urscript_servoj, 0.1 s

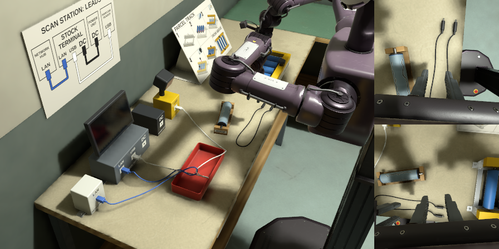R joints 132 64 -118 127 -78 8 141, 438 -251 213, 25 4 -97, 17 -98 0, 31. L joints 98 4 -96 100 -68 5 95, 375 -133 129, 0 -26 -97, -100 3 -1, 32. Torso joints 748. Base. Camera 63 1126 1015, 34 -70 -63, -90 -44 0
servoj([2.3011, 1.1156, -2.0659, 2.2154, -1.3596, 0.1406, 2.4665]) # right
rq_move(184) # right
servoj([1.7048, 0.0779, -1.6808, 1.7480, -1.1861, 0.0787, 1.6654]) # left
rq_move(181) # left
set_torso([0.748])
set_base([0.000, 0.000, 0.0000])

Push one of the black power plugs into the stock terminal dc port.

servoj([2.3004, 1.1095, -2.0640, 2.2161, -1.3593, 0.1414, 2.4728]) # right
servoj([1.7044, 0.0840, -1.6804, 1.7533, -1.1851, 0.0780, 1.6648]) # left
set_base([-0.001, -0.042, 0.0012])
